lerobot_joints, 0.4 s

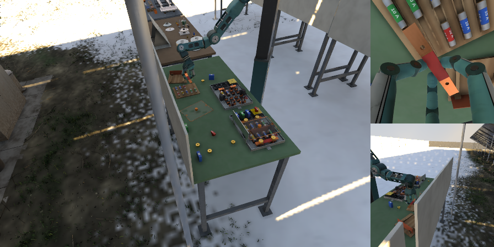R joints -36 34 55 34 -109 61, 405 308 929, 2 1 -100, 94 -34 2, 21, tips 0 -17 150, 21 12 153, -13 8 150. Torso joints 834. Base. Camera -262 1710 1890, 35 -64 -69, -91 -40 -9
{"j1.pos": -36.0, "j2.pos": 33.5, "j3.pos": 54.8, "j4.pos": 33.9, "j5.pos": -108.7, "j6.pos": 60.5, "grip.pos": 14, "thumb_x.pos": 0.0, "thumb_y.pos": -17.2, "thumb_z.pos": 150.4, "index_x.pos": 20.8, "index_y.pos": 12.0, "index_z.pos": 152.7, "middle_x.pos": -13.5, "middle_y.pos": 7.8, "middle_z.pos": 150.0, "t1.pos": 834.4, "forward.pos": 0.0, "left.pos": 0.0, "turn_left.pos": 0.0}

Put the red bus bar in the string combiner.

{"j1.pos": -45.6, "j2.pos": 17.7, "j3.pos": 82.9, "j4.pos": 18.6, "j5.pos": -113.5, "j6.pos": 30.8, "grip.pos": 6, "thumb_x.pos": 0.0, "thumb_y.pos": -18.8, "thumb_z.pos": 150.9, "index_x.pos": 14.3, "index_y.pos": 8.5, "index_z.pos": 150.2, "middle_x.pos": -14.5, "middle_y.pos": 8.3, "middle_z.pos": 150.5, "t1.pos": 834.5, "forward.pos": -0.2, "left.pos": 0.0, "turn_left.pos": 0.0}
